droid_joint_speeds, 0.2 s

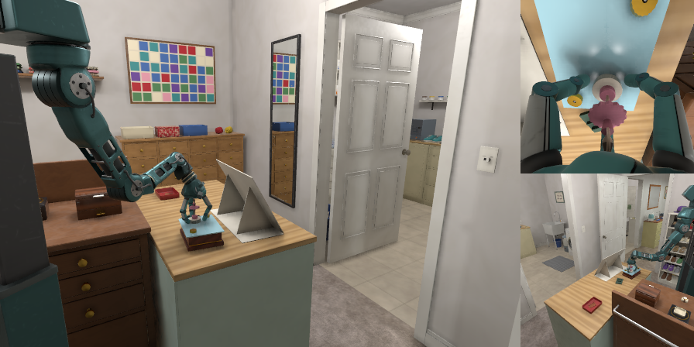R joints -5 23 82 -38 -91 -113, 531 -27 82, 0 0 -100, -38 92 0, 60, tips 0 -38 152, 33 19 152, -33 19 153. Torso joints 806. Base. Camera -422 -773 545, 88 41 -23, 43 -90 1

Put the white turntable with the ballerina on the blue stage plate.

[0.00, 0.02, 0.17, 0.00, -0.15, -0.12, 0.59, 0.000, 0.000, 0.000, 0.000, 0.000, 0.000, 0.000, 0.000, 0.000, 0.000, 0.000, 0.000, 0.00]
